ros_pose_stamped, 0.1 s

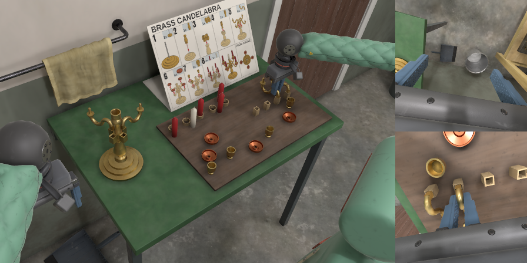R 670 -426 62, 0 0 -100, 1 100 0, 11. L 499 469 301, 0 0 -100, 0 100 0, 110. Base. Camera 21 532 1019, 50 -46 -74, -62 -78 7
right_pose: {position: {x: 0.6701, y: -0.4259, z: 0.0619}, orientation: {x: 0.006, y: 1.000, z: 0.000, w: 0.001}}
right_gripper: {position: 0.0110}
left_pose: {position: {x: 0.4988, y: 0.4688, z: 0.3011}, orientation: {x: 0.000, y: -1.000, z: 0.000, w: 0.001}}
left_gripper: {position: 0.1100}
base: {forward: 0.0000, left: 0.0000, turn_left: 0.000}

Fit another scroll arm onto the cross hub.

right_pose: {position: {x: 0.6698, y: -0.4256, z: 0.0743}, orientation: {x: 0.006, y: 1.000, z: 0.001, w: 0.001}}
right_gripper: {position: 0.0000}
left_pose: {position: {x: 0.4990, y: 0.4687, z: 0.3010}, orientation: {x: 0.000, y: -1.000, z: 0.000, w: 0.001}}
base: {forward: -0.0001, left: 0.0001, turn_left: 0.000}
